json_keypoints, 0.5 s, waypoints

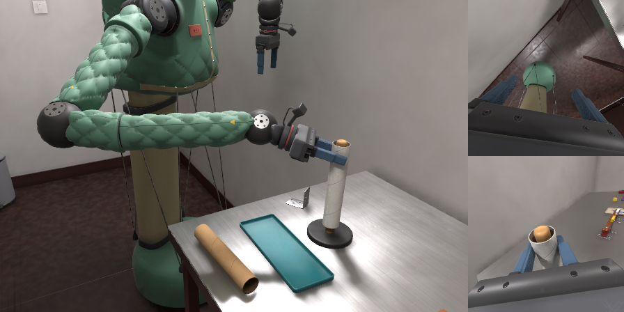R 840 -467 235, 94 23 -26, 24 -97 -1, 42. L 444 -9 326, 0 0 -100, 0 -100 0, 110. Camera 999 -1334 616, -42 81 -42, 88 47 1
{"right": {"points": [727.4, -494.5, 265.4, 832.7, -436.6, 235.0, 847.4, -496.6, 234.5]}, "left": {"points": [444.8, -8.9, 445.5, 444.4, -73.7, 325.4, 444.5, 56.3, 325.7]}}

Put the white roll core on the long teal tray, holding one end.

{"right": {"points": [727.2, -494.3, 461.6, 832.8, -438.0, 431.0, 846.9, -495.3, 430.7]}, "left": {"points": [444.3, -8.4, 445.6, 444.1, -73.3, 325.6, 444.2, 56.7, 325.7]}}
